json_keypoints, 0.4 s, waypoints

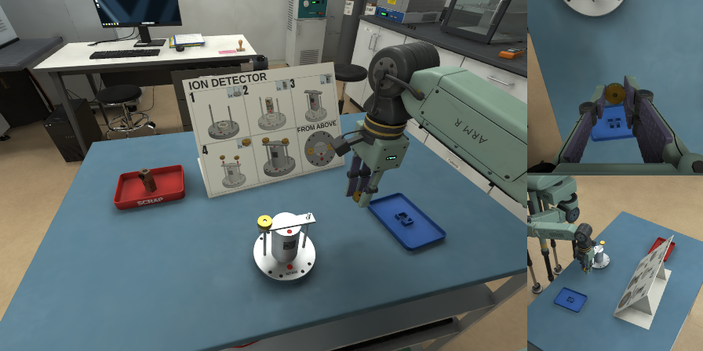R 586 -266 121, 0 0 -100, 100 5 0, 23. Base. Head -9 40. Camera 240 -13 489, 76 -11 -64, -15 -99 0
{"arm": {"points": [585.9, -266.0, 241.3, 564.2, -266.8, 121.3, 607.2, -264.7, 121.3]}, "base": [0.0, 0.0, 0.000], "head": [-0.151, 0.699]}

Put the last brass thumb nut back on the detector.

{"arm": {"points": [576.5, -229.4, 306.8, 566.1, -242.3, 186.8, 586.7, -216.4, 186.8]}, "base": [-0.1, -0.1, 0.000], "head": [-0.149, 0.699]}
